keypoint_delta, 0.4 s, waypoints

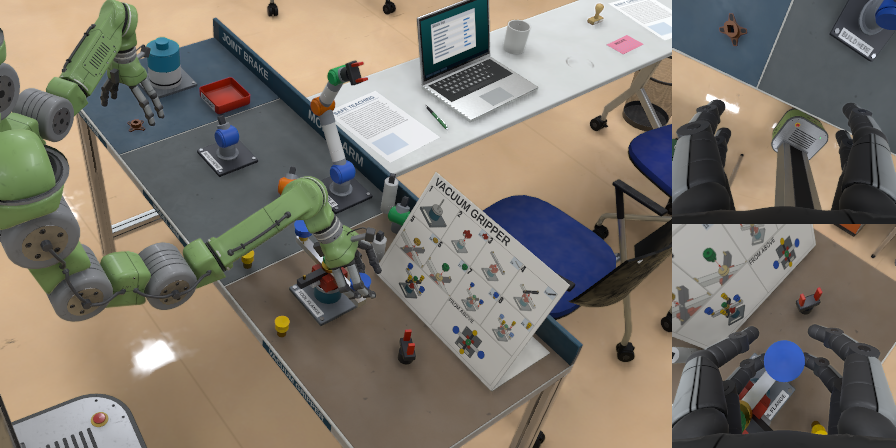R 157 1247 1113, 56 82 -12, -21 1 -98, 54, tips 18 -35 146, 18 35 147, -18 26 146, -18 -25 146. L -427 1215 1636, 2 100 1, 88 -1 -48, 126, tips 18 74 147, 18 -74 147, -18 -74 147, -18 74 147. Base. Camera 1400, 5 70 72, 100 -7 0

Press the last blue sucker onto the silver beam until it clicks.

R501502501497501494499499502t500500500i500500500m500491498r500509498 L500500500 B500500500
